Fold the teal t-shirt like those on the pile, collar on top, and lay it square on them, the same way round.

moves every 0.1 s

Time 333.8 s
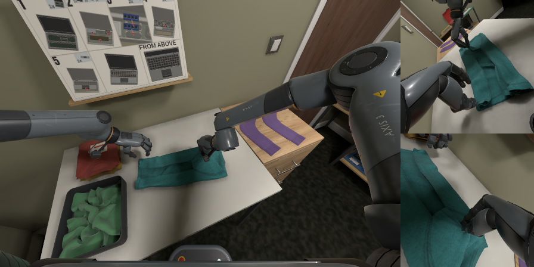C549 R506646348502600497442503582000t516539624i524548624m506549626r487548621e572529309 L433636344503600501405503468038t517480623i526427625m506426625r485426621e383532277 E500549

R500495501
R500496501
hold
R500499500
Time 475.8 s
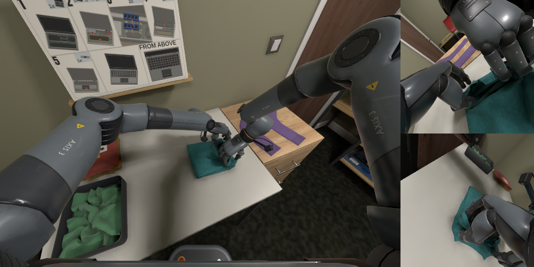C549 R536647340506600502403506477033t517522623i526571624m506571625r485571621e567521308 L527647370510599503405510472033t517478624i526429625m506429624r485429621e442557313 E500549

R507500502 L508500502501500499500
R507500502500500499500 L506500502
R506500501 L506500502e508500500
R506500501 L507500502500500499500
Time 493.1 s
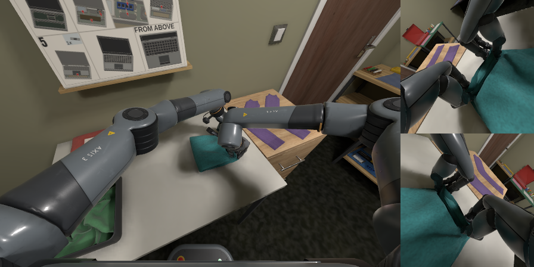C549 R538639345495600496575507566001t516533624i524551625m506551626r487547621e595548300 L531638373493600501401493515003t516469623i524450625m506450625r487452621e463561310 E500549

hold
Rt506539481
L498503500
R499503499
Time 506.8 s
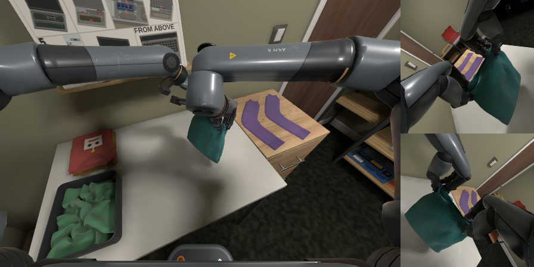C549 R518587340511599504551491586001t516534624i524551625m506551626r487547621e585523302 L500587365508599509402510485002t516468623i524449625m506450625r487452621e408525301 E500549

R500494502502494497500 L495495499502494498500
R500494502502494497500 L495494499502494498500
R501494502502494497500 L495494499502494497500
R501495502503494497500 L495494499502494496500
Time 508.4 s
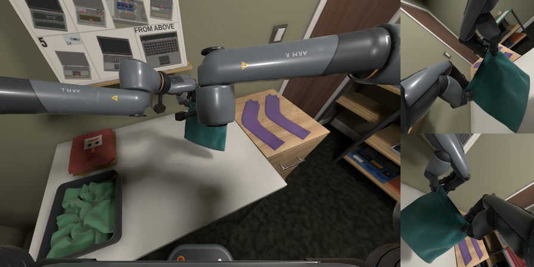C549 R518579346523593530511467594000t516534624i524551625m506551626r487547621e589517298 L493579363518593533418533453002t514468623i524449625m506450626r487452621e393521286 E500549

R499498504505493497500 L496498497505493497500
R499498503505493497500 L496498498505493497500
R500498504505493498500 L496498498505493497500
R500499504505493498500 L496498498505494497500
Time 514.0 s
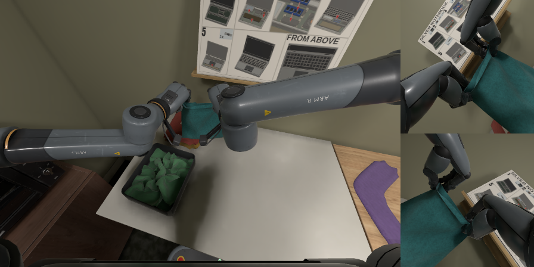C549 R515577355513571569468437571000t516535624i524551625m506551626r487547621e598518292 L486577360508571570449563441002t512467623i524450625m506449626r487452621e385548282 E500549

hold
hold
hold
hold
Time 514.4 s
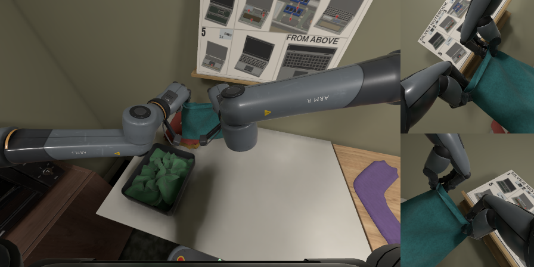C549 R515577356513571569468437571000t516535624i524551625m506551626r487547621e598518292 L486577360508571570449563441002t512467623i524450625m506449626r487452621e385548282 E500549

hold
hold
hold
hold
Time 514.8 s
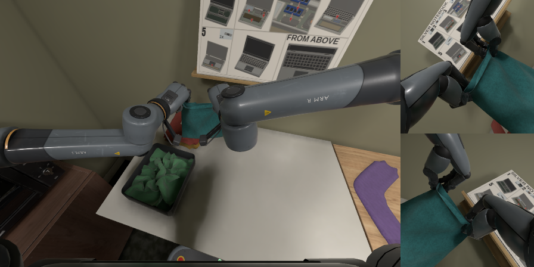C549 R515577355513571569468437571000t516535624i524551625m506551626r487547621e598518292 L486577360508571570449563441002t512467623i524450625m506449626r487452621e385548282 E500549

hold
hold
hold
hold
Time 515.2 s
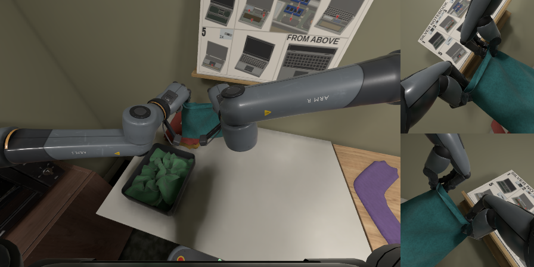C549 R515577355513571569468437571000t516535624i524551625m506551626r487547621e598518292 L486577360508571570449563441002t512467623i524450625m506449626r487452621e385548282 E500549

hold
hold
hold
hold
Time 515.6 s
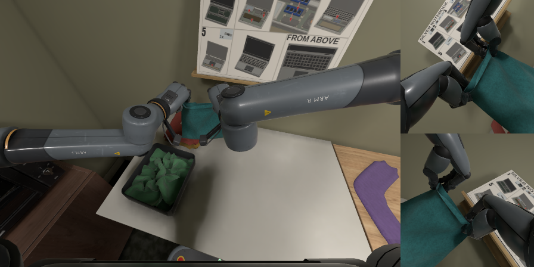C549 R515577355513571569468437571000t516535624i524551625m506551626r487547621e598518292 L486577360508571570449563441002t512467623i524450625m506449626r487452621e385548282 E500549

hold
hold
R497500500501501500500 L497500501502501500500
R493501501503501500500 L494501503503501499500
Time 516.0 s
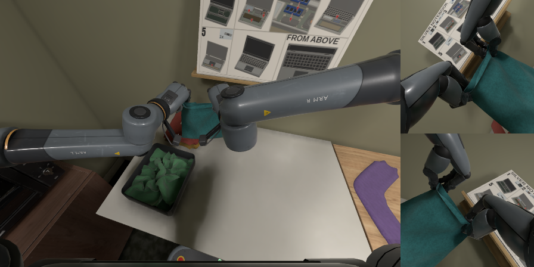C549 R515577356513571569468437571000t516535624i524551625m506551626r487547621e597518293 L485577360508570570449564442002t512467623i524450625m506449626r487452621e384548282 E500549

R490502502504501499500e482495511 L491502504504501499500
R490503503504502499500e474485511 L490502505504502499500
R490502504505502499500e469480510 L490502506505502499500
R490501504506502499500e465480509 L489502506505502499500
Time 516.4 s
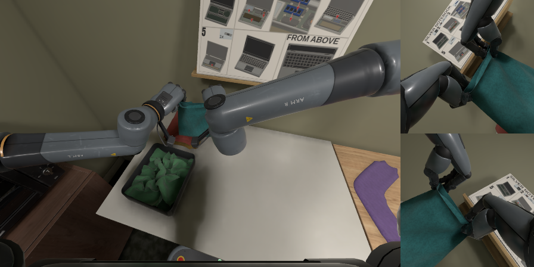C549 R511578357515566573469433567000t516535624i524551625m506551626r487547621e587513297 L482577362511566575448568448002t512467623i524450625m506449626r487452621e382549278 E500549

R490501504506502498500e465484509 L489502507505502499500
R489502505506503498500e466490509 L490503507506502499500
R489503506506503499500e467495509 L489504508506502499500
R489503506506502499500e468496507 L488504509506503499500
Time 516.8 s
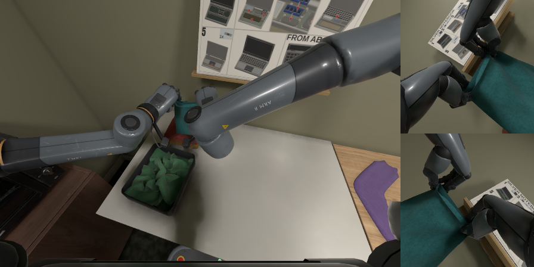C549 R506579360519559578470428562000t516535624i524551625m506551626r487547621e572509302 L477578366514559580448573455002t512467623i524450625m506449626r487452621e380552275 E500549

R489502506506502498500e470498506 L489503509506503499500
R489503506506503498500e470501506 L489503509506502499500
R489503507506503498500e470503505 L489503510506502498500
R489503508506502498500e472504504 L490504511506502498500
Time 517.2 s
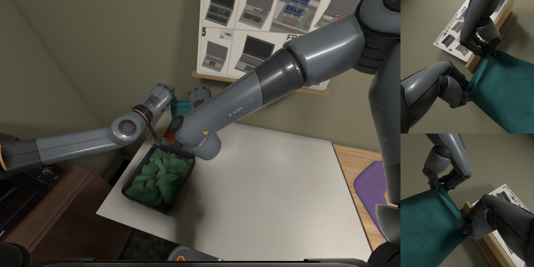C549 R502579363524551582471423557000t516535624i524552625m506551626r487547621e559508304 L472579370518551584448578464002t512467623i524449625m506449626r487452621e379555272 E500549

R489503508507502499500e474505504 L490504511506502498500
R490503508507502499500e475506503 L490503511506503498500
R491504508506502498500e476507502 L491503511506503499500
R491503508506502498500e477507501 L491504511506502499500
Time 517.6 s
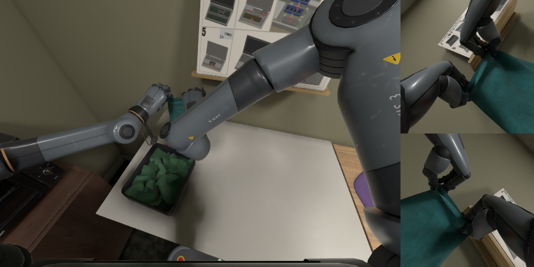C549 R497581367528543586470418550000t516535624i524552625m506551626r487547621e548511305 L468581375523542588449582474002t512467623i524449625m506448627r487452621e380557272 E500549

R492503509506502498500e479508501 L492503511506502498500
R492503510505502498500e481509501 L493503512505502498500
R493503511505502498500e482509501 L494503513505502499500
R494503511505502499500e482509500 L494503514505502499500
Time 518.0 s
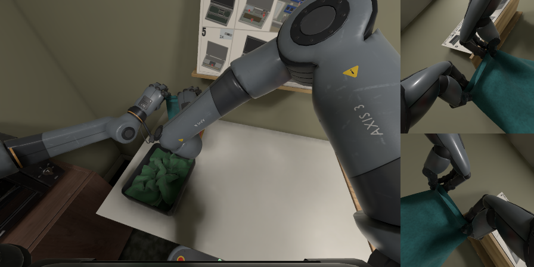C549 R494582371532534588470415544000t516535624i524552625m506551626r487547621e540515306 L465582381526534590450585482002t512467623i524449625m506448627r487452621e381559275 E500549

R495503511505502499500e484508499 L495503513505502498500
R495503511505501498500e485509499 L495504513505501498500
R495502511505501498500e488510500 L495502514504501499500
R496502511504501499500e488510500 L496502513504501499500
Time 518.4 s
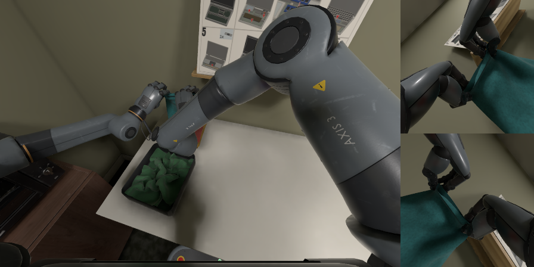C549 R492583376534527590469413538000t516535623i524552625m506551626r487547621e533519306 L463583387529527592452587490002t512467623i524449625m506448627r487452621e384560279 E500549

R497503511504501499500e488509499 L497503512504501499500
R497503510504501498500e489509499 L498503512504501499500
R497502509503501499500e491508499 L498502511503501499500
R498501509503501499500e493507499 L498502510503501499500
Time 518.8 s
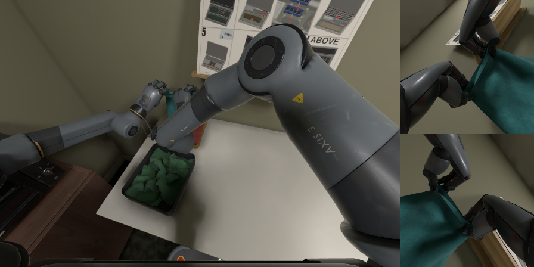C549 R490584381536522591468412534000t516535623i524552625m506551626r487547621e528523305 L462584392531521593453588495002t512466623i524449625m506448627r487452621e387562282 E500549

R499501508503501499500e494507499 L499501509502501499500
R499501506502501499500e495505499 L499501507502501499500
R500501503 L499501504
R500500501
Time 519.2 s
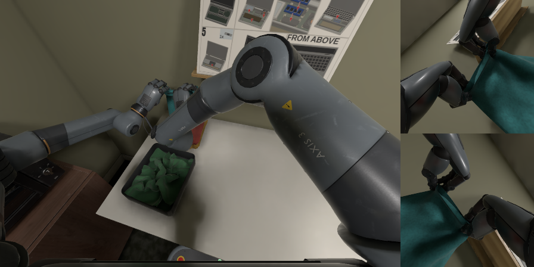C549 R490585384538519591467411532000t516535623i524552625m506551626r487547621e526526305 L462585395533518593455589498002t512466623i524449625m506448627r487452621e389563285 E500549

hold
hold
hold
hold
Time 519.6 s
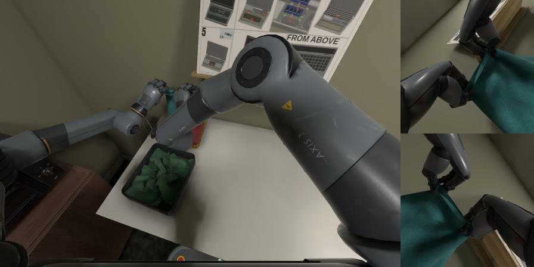C549 R490585384538519591467411532000t516535623i524552625m506551626r487547621e526526305 L462585395533518593455589499002t512466623i524449625m506448627r487452621e389563285 E500549

hold
hold
hold
hold
hold
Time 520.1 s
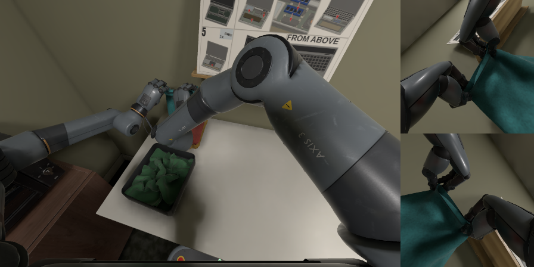C549 R490585384538519591467411532000t516535623i524552625m506551626r487547621e526526305 L462585395533518593455589498002t512466623i524449625m506448627r487452621e389563285 E500549

hold
hold
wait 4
R501500501 L501500501
R501501502 L501500503
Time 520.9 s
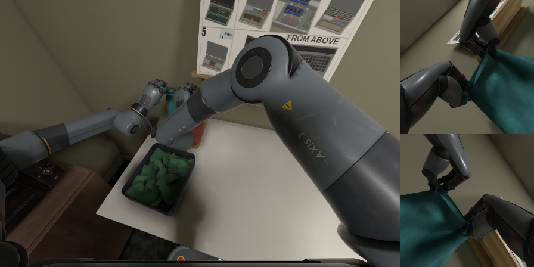C549 R490585384538519591467411532000t516535623i524552625m506551626r487547621e526526305 L462585396533518593455589498002t512466623i524449625m506448627r487452621e389563285 E500549

R501501504501500500500 L501501504
R501501504 L501501504501500500500
R502501505 L501501505
R502501506 L502501506
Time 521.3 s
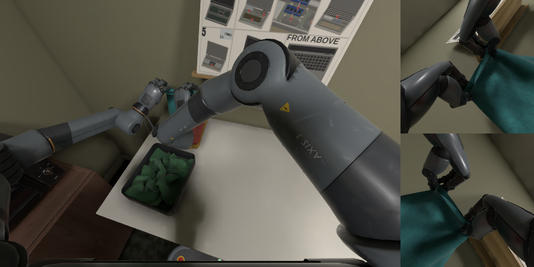C549 R490585387538518591467411531000t516535623i524552625m506551626r487547621e526527306 L463585398533517593455589499002t512466623i524449625m506448627r487452621e391564287 E500549

R502501507501500499500e496503499 L502501507
R502502507 L502502507501500500500
R502501507 L503502508
R503502508 L503502508
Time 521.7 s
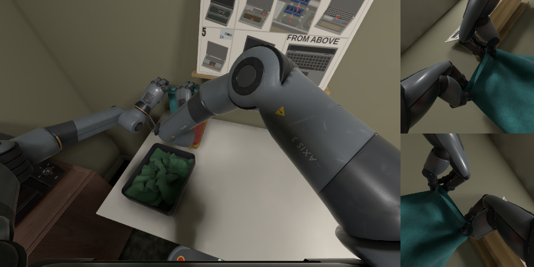C549 R491586389538517591466411531000t516535623i524552625m506551626r487547621e525529306 L463586401533517593455589500002t512466623i524449625m506448627r487452621e394565289 E500549

R504502508 L503501508500501500500
R504501508501501500500 L503501508
R503501508e497504499 L503501509
R503501508500500500500e497504500 L504502509
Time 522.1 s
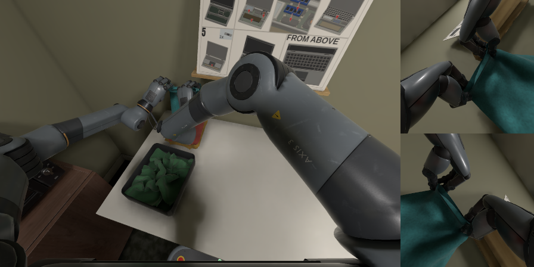C549 R493587393539516591467411530000t516535623i524552625m506551626r487547621e525531306 L465587404534517593455589500002t512466623i524449625m506448627r487452621e397566292 E500549

R504501508e499502500 L504501508
R504501508 L504501508
R504501507 L503500508
R504501507 L504501507e508495509
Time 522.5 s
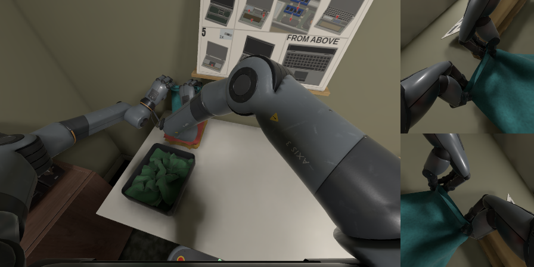C549 R494588397539517591467411531000t516535623i524552625m506551626r487547621e525532306 L467587408534517593455589500002t512466623i524449625m506448627r487452621e400566295 E500549

R503500507 L503501506e508490510
R503500506500501500500 L502501506e509489511
R503500505 L503501505e509490510
R502501503 L502500504e508491509
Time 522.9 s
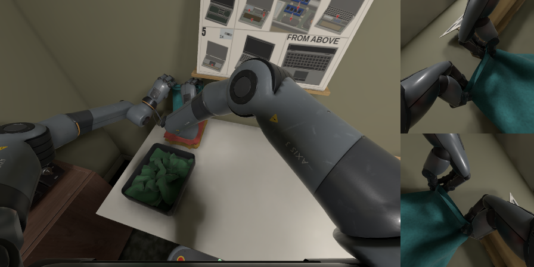C549 R495588400539517590467411531000t516535623i524552625m506551626r487547621e526533307 L468588411534516593455589501002t512466623i524449625m506448627r487452621e404562299 E500549

R502500503 L501500503e507492508
R502500502 L501500502e505495505
L501500502500501500500e504497503
Le502497501
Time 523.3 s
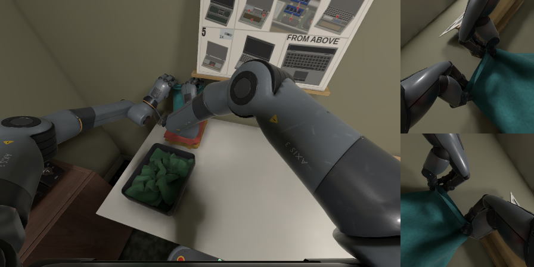C549 R496588400540517590467411531000t516535623i524552625m506551626r487547621e526534307 L468588412534516592455589501002t512466623i524449625m506448627r487452621e406559301 E500549

hold
R500499500
hold
hold
R501500500
hold
hold
R501500499
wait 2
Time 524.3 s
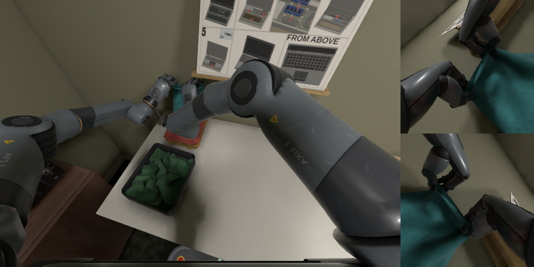C549 R496588400539517590467411531000t516535623i524552625m506551626r487547621e526534307 L469588412535516592455589501002t512466623i524449625m506448627r487452621e407559302 E500549

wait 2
R499499501 L499499500
R498499501e495501498 L497499501501499500500e502497502
R496500501501499499500 L495499501e503495504
R495499501 L495499502501499500500e503496503
